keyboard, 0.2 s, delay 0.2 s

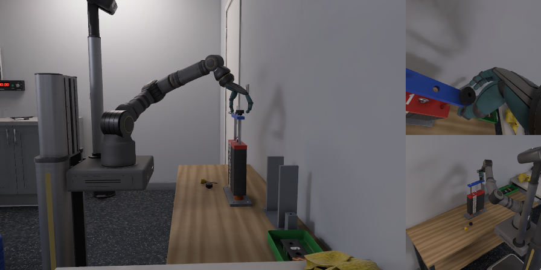R 149 56 1246, 0 100 0, 94 0 -34, 51, tips 13 7 104, 20 71 105, 5 71 106. Base. Camera 438, 0 13 99, 100 0 0

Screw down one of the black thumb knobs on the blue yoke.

> a5 r23 s1
